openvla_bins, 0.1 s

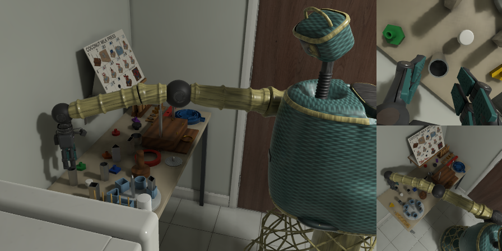R -519 156 1583, -2 89 46, 21 45 -86, 55. Camera 1005, 2 -89 -46

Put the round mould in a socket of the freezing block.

128 130 130 128 128 128 126
